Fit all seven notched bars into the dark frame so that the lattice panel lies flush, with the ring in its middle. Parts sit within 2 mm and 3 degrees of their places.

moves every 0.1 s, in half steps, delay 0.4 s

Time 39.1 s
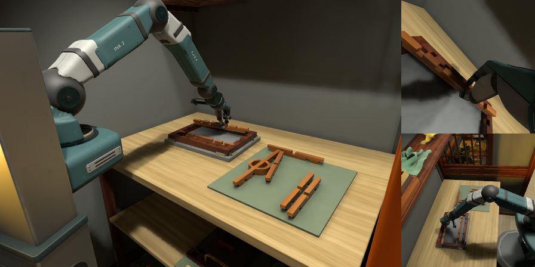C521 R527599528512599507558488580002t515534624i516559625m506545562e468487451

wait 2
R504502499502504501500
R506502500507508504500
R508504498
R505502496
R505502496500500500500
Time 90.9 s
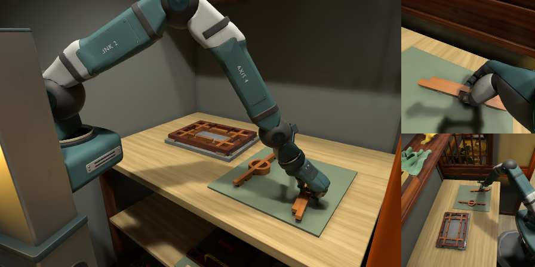C521 R576607404513586548573525436008t517530624i516559625m507545563e494485395

R500456500t502517495
R500472500
hold
hold
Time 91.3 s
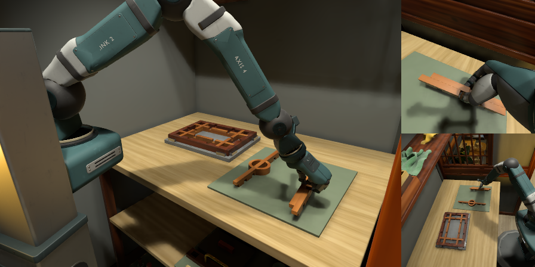C521 R576601404514586548573524436007t517530624i516559624m507545563e491481395

hold
hold
hold
hold
hold
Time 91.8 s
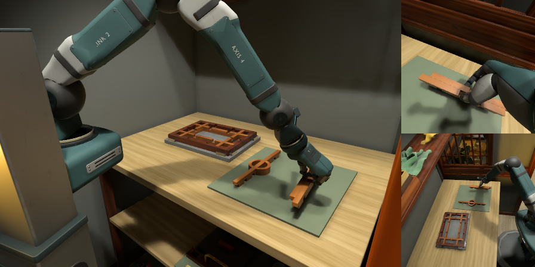C521 R576596404513586548573525436007t517530624i516559624m507545563e488478395

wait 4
Rt501517494
hold
Ri502487496
hold
hold
Ri502486495
Rt501516495
hold
hold
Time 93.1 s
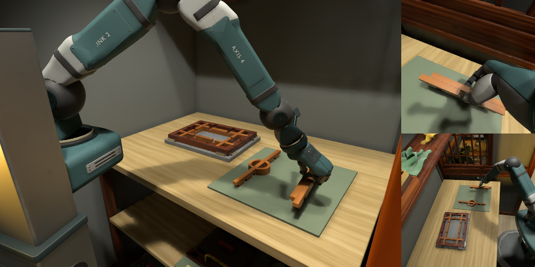C521 R576596404513586548573525436007t517531624i516560625m507545563e488478395

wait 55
Rt502517495
hold
hold
R500514500
R500534500
R500546500
R498546501
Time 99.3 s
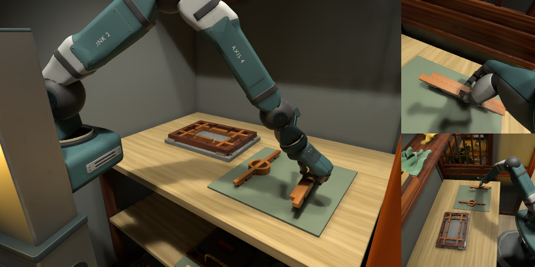C521 R576596404513586548573525436007t517530624i517560625m507545563e488478395

R498536501
R500524500t501514496i501488496
R500512500t500506498i500495498
R500504500t500499500i500501500
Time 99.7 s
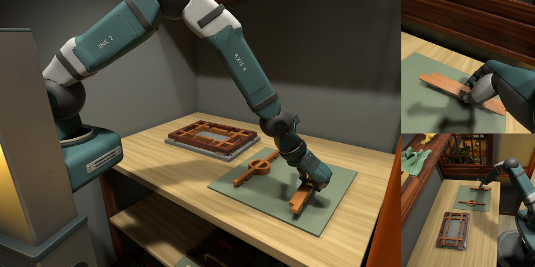C521 R576603404513587548573525436007t517530624i517560625m507545563e492483395

Rt500497500i501503500
Rt500497500i501504500
Ri500503500
hold
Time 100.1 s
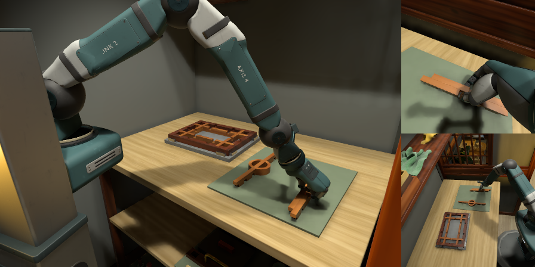C521 R576607404513586548573525436007t518530625i516560625m507545563e494485395

R498498501t499498500
R499494502500500500500
R499484502t499498500
R498474501
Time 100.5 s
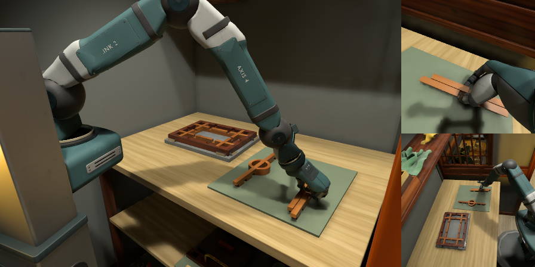C521 R576607404513586548573525436011t518528624i517563625m507545563e494485395

R498474501
R500480500
R500490500
R500496500
